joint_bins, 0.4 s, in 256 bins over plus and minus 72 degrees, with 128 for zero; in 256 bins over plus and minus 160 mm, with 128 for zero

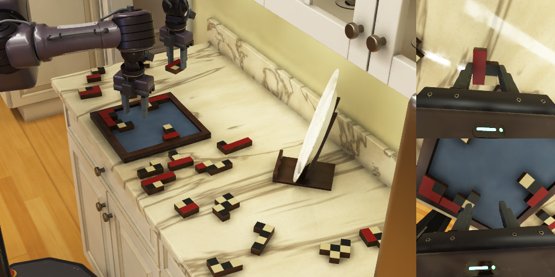R joints 97 13 -111 104 -70 3 -53, 399 -5 80, 0 0 -100, 80 -60 0, 49. L joints 101 33 -125 70 -65 18 -15, 588 273 79, 0 0 -100, 59 -81 0, 46. Torso joints 851. Base. Camera 171 -1671 1096, 22 80 -55, 97 -26 0

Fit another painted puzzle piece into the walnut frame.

127 134 127 115 127 131 183 114 131 122 127 143 131 126 74 83 129 128 128 128
